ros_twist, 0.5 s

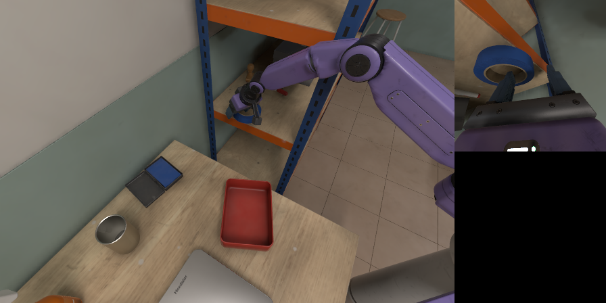R 646 346 35, 48 15 -87, -30 95 0, 66. Camera 53 523 572, 60 -14 -79, -23 -97 0

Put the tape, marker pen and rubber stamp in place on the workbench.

twist: {linear: {x: -0.001, y: -0.003, z: -0.024}, angular: {x: 0.00, y: 0.00, z: 0.00}}
gripper: {position: 0.026}
